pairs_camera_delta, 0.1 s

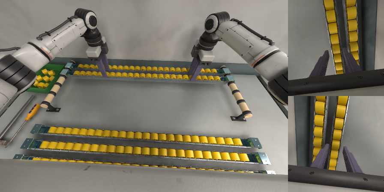R 263 -114 618, 0 58 81, -5 81 -58, 47. L -213 -137 632, 1 58 81, 6 -81 58, 47. Base. Head 3 54. Camera 523, 0 -58 -81

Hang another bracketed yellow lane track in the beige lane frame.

R: position x=-14 y=+27 z=-28 rotation rx=-0.2 ry=+0.0 rz=+0.0 | L: position x=+11 y=+29 z=-28 rotation rx=-0.2 ry=-0.2 rz=+0.1 | base forward=+0 left=+0 turn_left=+0.0 | head pan=+0.1 tilt=+0.0
